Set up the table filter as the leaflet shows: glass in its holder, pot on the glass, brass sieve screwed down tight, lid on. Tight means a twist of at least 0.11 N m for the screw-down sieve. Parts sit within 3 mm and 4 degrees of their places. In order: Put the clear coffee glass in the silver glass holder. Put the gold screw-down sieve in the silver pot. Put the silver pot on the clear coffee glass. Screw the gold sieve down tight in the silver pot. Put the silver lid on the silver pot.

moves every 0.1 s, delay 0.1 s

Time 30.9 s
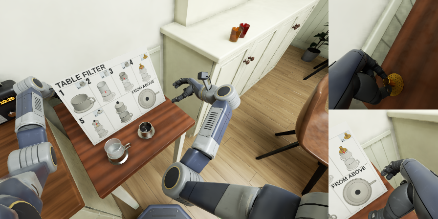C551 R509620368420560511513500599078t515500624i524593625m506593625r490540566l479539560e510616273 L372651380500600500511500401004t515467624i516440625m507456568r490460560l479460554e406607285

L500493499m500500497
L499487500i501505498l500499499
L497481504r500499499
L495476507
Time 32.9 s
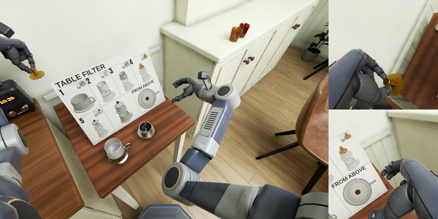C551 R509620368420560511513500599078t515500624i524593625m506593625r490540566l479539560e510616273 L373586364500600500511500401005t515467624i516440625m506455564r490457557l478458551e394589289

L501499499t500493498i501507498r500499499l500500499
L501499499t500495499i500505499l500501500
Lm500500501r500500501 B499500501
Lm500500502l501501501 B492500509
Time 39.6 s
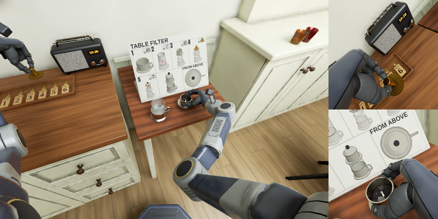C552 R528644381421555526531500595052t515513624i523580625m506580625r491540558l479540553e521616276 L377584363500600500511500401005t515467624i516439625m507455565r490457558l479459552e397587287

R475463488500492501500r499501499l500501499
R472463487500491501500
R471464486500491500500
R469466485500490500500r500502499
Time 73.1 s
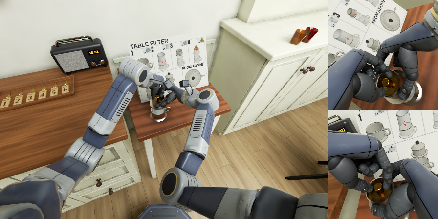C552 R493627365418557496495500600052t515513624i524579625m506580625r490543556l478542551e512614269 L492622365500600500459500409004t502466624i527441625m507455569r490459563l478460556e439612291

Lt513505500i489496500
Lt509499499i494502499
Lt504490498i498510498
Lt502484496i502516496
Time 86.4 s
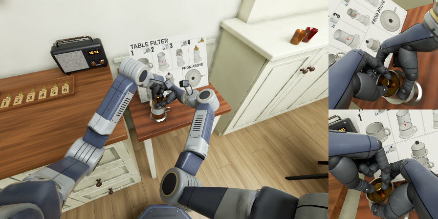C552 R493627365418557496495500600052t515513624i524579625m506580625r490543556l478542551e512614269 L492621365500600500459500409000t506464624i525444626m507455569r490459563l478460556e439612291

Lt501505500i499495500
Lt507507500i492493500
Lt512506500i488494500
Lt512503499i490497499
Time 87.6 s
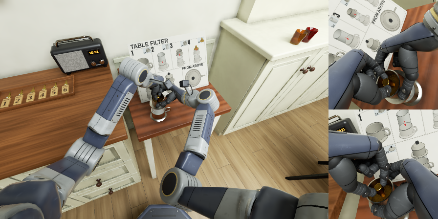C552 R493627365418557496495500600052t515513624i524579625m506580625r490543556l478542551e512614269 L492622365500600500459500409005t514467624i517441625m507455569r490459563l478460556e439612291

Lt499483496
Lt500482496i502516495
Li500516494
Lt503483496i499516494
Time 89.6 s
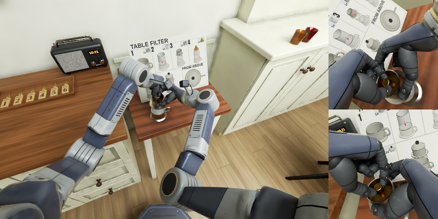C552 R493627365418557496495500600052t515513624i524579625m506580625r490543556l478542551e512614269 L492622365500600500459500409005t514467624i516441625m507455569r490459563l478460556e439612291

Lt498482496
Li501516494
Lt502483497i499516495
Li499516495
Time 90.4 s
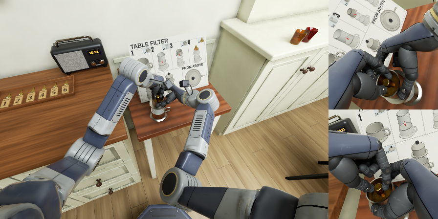C552 R493627365418557496495500600052t515513624i524579625m506580625r490543556l478542551e512614269 L492622365500600500459500409000t503463624i527444625m507455569r490459563l478460556e439612291

Lt509508500i492493500
Lt513507500i488494500
Lt511503500i490498500
Lt506495499i495505499
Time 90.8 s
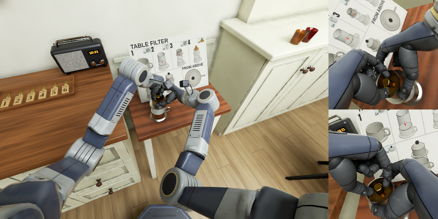C552 R493627365418557496495500600052t515513624i523579625m507580625r490543556l478542551e512614269 L492622365500600500459500409010t510471624i521437625m507455569r490459563l478460556e439612291

Lt503487497i500513497
Lt501483496i502517496
Lt498485496
Li503515495
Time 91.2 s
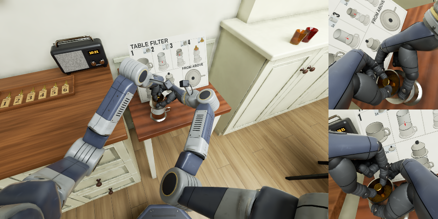C552 R493627365418557496495500600052t514513624i523579625m507580625r490543556l478542551e512614269 L492622365500600500459500409005t516468624i516440625m507455569r490459563l478460556e439612291

Lt498485496
Lt498484495i504515494
Lt499483495
Lt500482496i503515495
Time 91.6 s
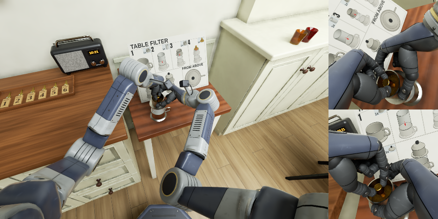C552 R493627365418557496495500600052t515513624i523579625m507580625r490543556l478542551e512614269 L492622365500600500459500409005t513467624i518441625m507455569r490459563l478460556e439612291

Lt501482496i502516495
hold
Lt503483496i499516494
Lt496498500i502502500
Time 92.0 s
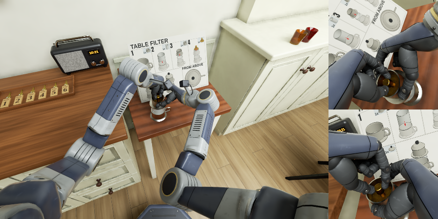C552 R493627365418557496495500600052t515513624i523579625m507580625r490543556l478542551e512614269 L492622365500600500459500409000t508464624i525443626m507455569r490459563l478460556e439612291

Lt495501500i504499500
Lt496503500i503497500
Lt500505500i500495500
Lt506507500i493493500
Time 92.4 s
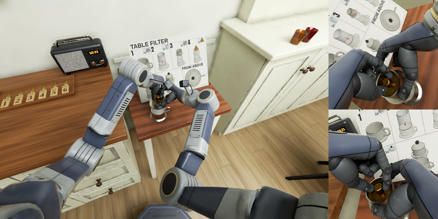C552 R493627365418557496495500600052t514513624i523579625m507580625r490543556l478542551e512614269 L492622365500600500459500409000t502464624i529444625m507455569r490459563l478460556e439612291

Lt512507500i488493500
Lt512505500i488496500
Lt508499499i493502499
Lt504490498i499510498
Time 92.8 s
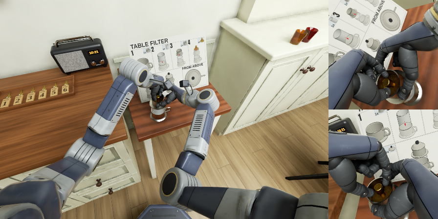C552 R493627365418557496495500600052t514513624i523579625m507580625r490543556l478542551e512614269 L492622365500600500459500409011t512471624i518436626m507455569r490459563l478460556e439612291

Lt502484497i502516496
Lt498485496i503516495
Lt498486496
L501500499t498485496i503515495
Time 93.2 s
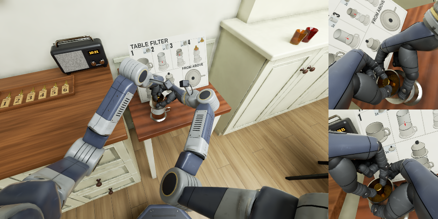C552 R493627365418557496495500600052t514513624i523579625m507580625r490543556l478542551e512614269 L492622365500600500459500409005t515468624i516440625m507455569r490459563l478460556e439612291

Rt503538490i499480496m499480495
Lt499484496i503515495
Lt500483496i503516495
Lt500482496
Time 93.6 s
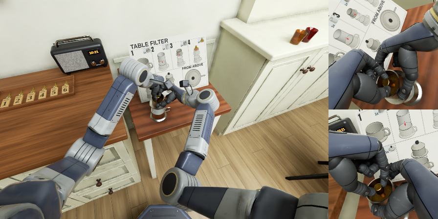C552 R493627365418557496495500600052t515513624i524579625m507580625r490543556l478542551e512614269 L492622365500600500459500409004t512467624i518441625m507455569r490459563l478460556e439612291

Li501516494
Lt504483496i499516494
Lt497497500i502502500
Lt496500500i503500500
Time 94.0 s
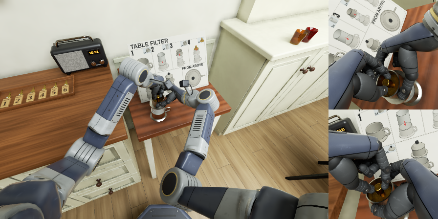C552 R493627365418557496495500600052t515513624i524579625m507580625r490543556l478542551e512614269 L492622365500600500459500409000t506464624i525444625m507455569r490459563l478460556e439612291

Lt495502500i504498500
Lt498503499i502497499
Lt504506500i497494500
Lt510507500i490493500
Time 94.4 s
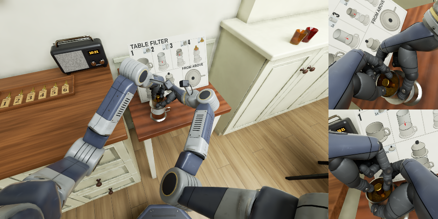C552 R493627365418557496495500600052t515513624i524579625m507580625r490543556l478542551e512614269 L492622365500600500459500409001t501465624i529443625m507455569r490459563l478460556e439612291

Lt514506500i488494500
Lt510501500i491499500
Lt506494499i497507499
Lt502486497i501514497
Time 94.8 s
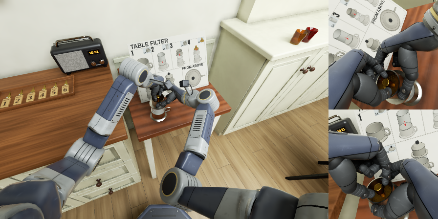C552 R493627365418557496495500600052t515513624i524579625m507580625r490543556l478542551e512614269 L492622365500600500459500409011t515471624i517436625m507455569r490459563l478460556e439613291

Lt501483496i502517496
Lt498485496i502515495
hold
Lt497485495i503515494
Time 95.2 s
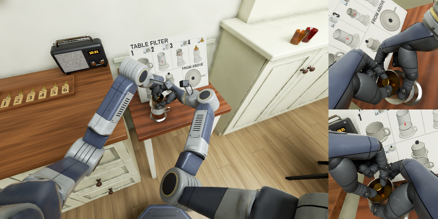C552 R493627365418557496495500600052t515513624i524579625m507580625r490543556l478542551e512614269 L492622365500600500459500409005t515468624i516441625m507455569r490459563l478460556e439612291

Rt504538490 Lt498484495i504515494
Lt498483495
Lt499482496i503515495
Lt501482496i502515495
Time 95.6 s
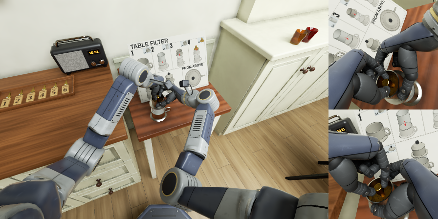C552 R493627365418557496495500600052t515513624i524579625m507580625r490543556l478542551e512614269 L492622365500600500459500409004t510467624i520442625m507455569r490459563l478460556e439613291

Lt502482496i501516495
hold
Lt496498500i503501500
Lt494500500i504498500
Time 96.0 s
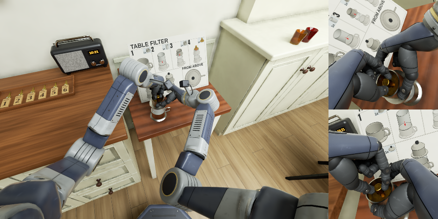C552 R493627365418557496495500600052t515513624i524579625m507580625r490543556l478542551e512614269 L492622365500600500459500409000t507464625i526445626m507455569r490459563l478460556e439612291

Lt494501499
Lt500504499i498495499
Lt507507500i492493500
Lt513507500i488493500
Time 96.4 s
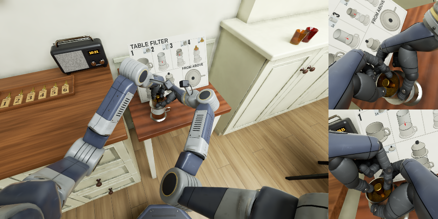C552 R493627365418557496495500600052t515513624i524579625m507580625r490543556l478542551e512614269 L492622365500600500459500409003t503466624i527441625m507455569r490459563l478460556e439612291

Lt512503500i490497500
Lt507497499i494503499
Lt503489498i499511498
Lt502484496i502516496
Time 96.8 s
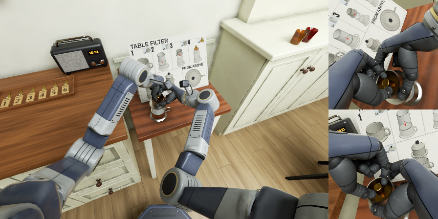C552 R493627365418557496495500600052t515513624i524579625m507580625r490543556l478542551e512614269 L492622365500600500459500409008t516470624i516438625m507455569r490459563l478460556e439612291

Lt498485496i503515496
Lt498485496i503515495
hold
Lt498484495i503515494
Lt497483495
Lt497482496i503516495
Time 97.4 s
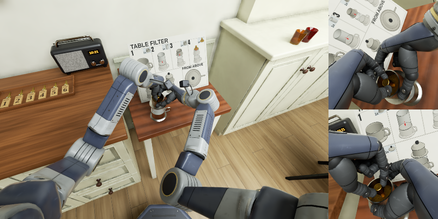C552 R493627365418557496495500600052t515513624i524579625m507580625r490543556l478542551e512614269 L492622365500600500459500409005t515468624i517441625m507455569r490459563l478460556e439612291

Li502516495
Lt498481496
Rm498479494 Li499516494
Lt501486497i499511496
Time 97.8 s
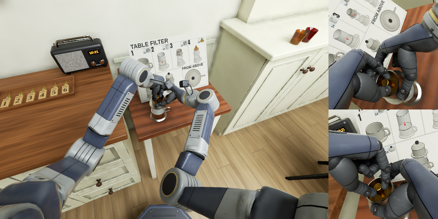C552 R493627365418557496495500600052t516513624i524579625m507580625r490543556l478542551e512614269 L493622364500600500459500409002t512467625i523444626m507455569r490459563l478460556e439612291

Lt497492498i501505498
Lt491498499i505499500
Lt490499498i505497500
Lt494502498i501494500
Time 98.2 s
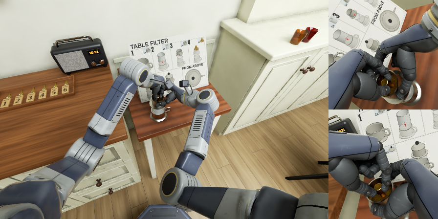C552 R493627365418557497495499600052t516513624i524580625m506580625r490543556l478542551e512614269 L493622364500600500459500409001t509466626i526446625m507455569r490459563l478460556e439612291

Lt504505499i495493500
Lt510507500i490493500
Lt511505500i489495500
Lt499499500i500500501m500500501
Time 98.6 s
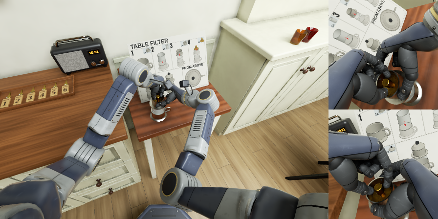C552 R493627365418557496495499600052t515513624i524579625m506580625r490543556l478542551e512614269 L492622365500600500459500409008t507469624i523438625m507455569r490459563l478460556e439612291

Lt503500500i497499500m500501504r500500502l500500502
Lt503500500i497499500r500501503
Lt505500500i495500500m499501504r500500502
L500500499r500500502l500500501
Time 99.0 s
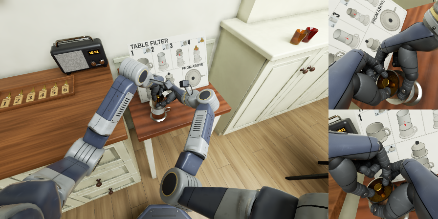C552 R493627365418557496495499600052t515513624i524579625m506580625r490543556l478542551e512614269 L492622365500600500459500409010t513470624i517436625m507456573r490459565l478460558e439612291

Rt502538489m500480494 Lr500500501
L500500498
Ll501501501
hold
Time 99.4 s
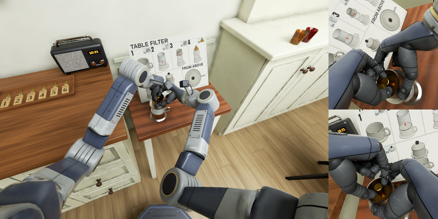C552 R493627365418557496495499600052t515513624i524579625m506580625r490543556l478542551e512614269 L492622364500600500459500409009t515470624i515436626m506456575r490460566l478460559e439613291

hold
Lt500496501i500506500
hold
Lt500495500i500506500
Li501505499
Lt501492497i502509497m500500498r500500498l500500499
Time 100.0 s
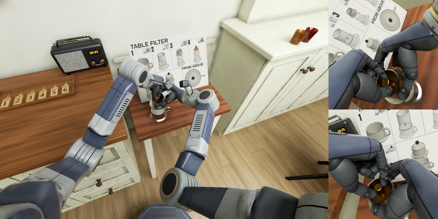C552 R493627365418557496495500600052t515513624i524579625m506580625r490543556l478542551e512614269 L492622365500600500459500409005t515468625i516440626m506456574r490460565l479461559e439613291

Lt501488496i502513495m500500497r500500497l500500497
Lt501487496i502513495l501500497
Lt501488496m500500497r500500497
L500499499m500500497r500500497l501499498
Lm500500497l500500498
Lm500500497r500500497l500500498
Lt502480493i503520492m500500497r500500497l500500498
Lt504469487i506530485m500500497l500499498
Lt504465483i507535481m500500497r499499498
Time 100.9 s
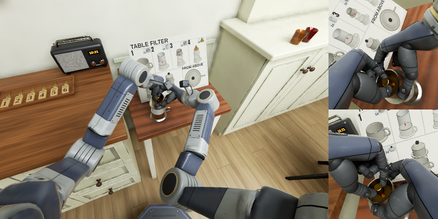C552 R493627365418557496495500600052t515513624i524579625m506580625r490543556l478542551e512614269 L492622365500600500459500409004t515467624i516440626m506456568r491460560l479461554e439613291

Lm500500497r499499498l500499499
Lm500500497l500499499
Lr500499498l500499499
Lm500499498l500499499
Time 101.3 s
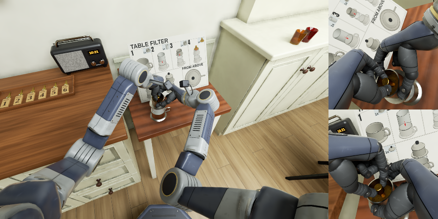C552 R493627365418557496495500600052t515513624i524579625m506580625r490543556l478542551e512614269 L492622365500600500459500409003t515466624i516441626m506455565r490459558l479459552e439613291

hold
Li507535481r500498499
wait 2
L500499499500501500500
L500499499500503500500
L500499499500504500500
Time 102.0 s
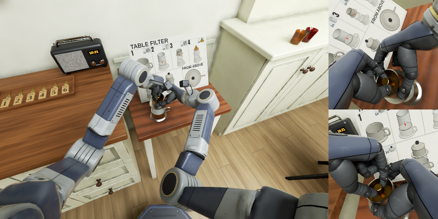C552 R493627365418557496495500600052t515513624i524579625m506580625r490543556l478542551e512614269 L492622365500600500458500409004t515466624i516441626m506454563r490457556l478458551e439613291

L500499499500504500500
L501499499500504500500
L501499499500503500500
L500499499500504500500
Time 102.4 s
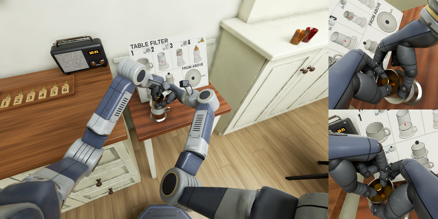C552 R493627365418557496495500600052t515513624i524579625m506580625r490543556l478542551e512614269 L492622365500600500453500412004t515466624i516441626m506454563r490457556l478458551e438613291

L500499499500504500500
L501499499500504500500
Rt501538490m500480494 L501499499500504500500t503469486i507532484
L501499498500504500500t503466483i507535481
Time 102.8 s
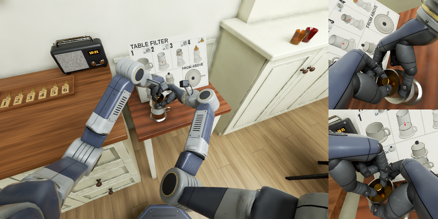C552 R493627365418557496495500600052t515513624i524579625m506580625r490543556l478542551e512614269 L492622365500600500448500415004t516466624i516441626m506454563r490457556l478458551e438612291

L501499498500503500500
L501499499500503500500
L501499499500504500500
L501499499500504500500
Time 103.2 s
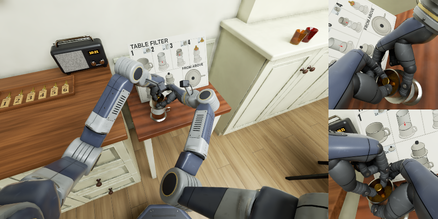C552 R493627365418557496495500600052t515513624i524579625m506580625r490543556l478542551e512614269 L492622365500600500444500417003t517466624i516441626m506454563r490457556l478458551e438612291

L501499499500504500500
L501499498500504500500
L501499498500504500500
L501499499500504500500
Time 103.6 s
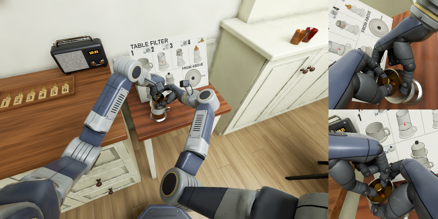C552 R493627365418557496495500600052t514513624i524579625m506580625r490543556l478542551e512614269 L492622365500600500439500421003t518466624i516441626m506454563r490457556l478458551e437612291

L501499499500504500500
L501499498500504500500t499466484
L501499498500504500500
L501499499500504500500
